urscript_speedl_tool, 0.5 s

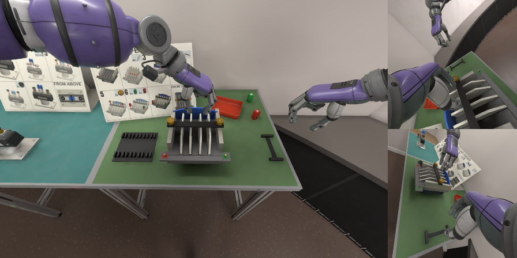R 312 306 284, 0 100 0, -76 0 66, 35, tips 15 21 125, 24 72 125, 6 72 125, -10 40 66. L 12 311 341, -1 100 0, -100 -1 -4, 34, tips 15 -22 125, 24 -71 125, 6 -71 125, -10 -40 66. Base. Head 0 50. Camera 503, 0 76 64, 100 0 0

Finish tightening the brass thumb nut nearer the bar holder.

speedl(in_tool([0.000, 0.000, 0.000, 0.00, 0.00, 0.00]), a=5) # right
rq_move(159) # right
set_thumb([0.000, 0.000, 0.000]) # right
set_index([0.000, 0.000, 0.000]) # right
set_middle([0.000, 0.000, 0.000]) # right
set_ring([0.000, 0.000, 0.000]) # right
speedl(in_tool([0.012, -0.092, 0.010, 0.00, 0.00, -1.04]), a=5) # left
rq_move(166) # left
set_thumb([0.000, 0.000, 0.000]) # left
set_index([0.000, 0.000, 0.000]) # left
set_middle([0.000, 0.000, 0.000]) # left
set_ring([0.000, 0.000, 0.000]) # left
set_base([0.000, 0.000, 0.000])
set_head([0.00, 0.00])
